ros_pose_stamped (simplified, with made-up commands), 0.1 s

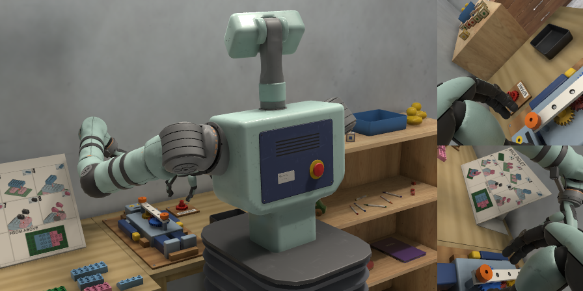R 348 83 169, 19 18 -97, 72 65 26, 41, tips 13 13 104, 20 66 105, 5 67 105. L 554 150 174, -1 -3 -100, -2 100 -3, 41, tips 13 -13 104, 20 -66 105, 5 -66 105. Base. Camera -1023 862 754, 80 -54 -27, -56 -83 -2
right_pose: {position: {x: 0.3478, y: 0.0830, z: 0.1688}, orientation: {x: 0.402, y: 0.906, z: 0.120, w: 0.053}}
right_gripper: {position: 0.0412}
right_thumb: {thumb_x: 0.0127, thumb_y: 0.0126, thumb_z: 0.1041}
right_index: {index_x: 0.0197, index_y: 0.0662, index_z: 0.1052}
right_middle: {middle_x: 0.0054, middle_y: 0.0666, middle_z: 0.1048}
left_pose: {position: {x: 0.5543, y: 0.1497, z: 0.1745}, orientation: {x: 0.008, y: -1.000, z: 0.017, w: 0.003}}
left_gripper: {position: 0.0412}
left_thumb: {thumb_x: 0.0127, thumb_y: -0.0126, thumb_z: 0.1042}
left_index: {index_x: 0.0197, index_y: -0.0664, index_z: 0.1050}
left_middle: {middle_x: 0.0054, middle_y: -0.0665, middle_z: 0.1048}
base: {forward: 0.0000, left: 0.0000, turn_left: 0.000}

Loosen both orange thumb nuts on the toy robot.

right_pose: {position: {x: 0.3477, y: 0.0831, z: 0.1688}, orientation: {x: 0.402, y: 0.906, z: 0.120, w: 0.053}}
right_gripper: {position: 0.0414}
right_thumb: {thumb_x: 0.0128, thumb_y: 0.0123, thumb_z: 0.1042}
right_index: {index_x: 0.0197, index_y: 0.0661, index_z: 0.1051}
right_middle: {middle_x: 0.0054, middle_y: 0.0668, middle_z: 0.1049}
left_pose: {position: {x: 0.5542, y: 0.1478, z: 0.1677}, orientation: {x: -0.009, y: -1.000, z: 0.000, w: 0.000}}
left_gripper: {position: 0.0415}
left_thumb: {thumb_x: 0.0128, thumb_y: -0.0123, thumb_z: 0.1042}
left_index: {index_x: 0.0196, index_y: -0.0666, index_z: 0.1051}
left_middle: {middle_x: 0.0054, middle_y: -0.0667, middle_z: 0.1048}
base: {forward: 0.0002, left: 0.0000, turn_left: 0.000}
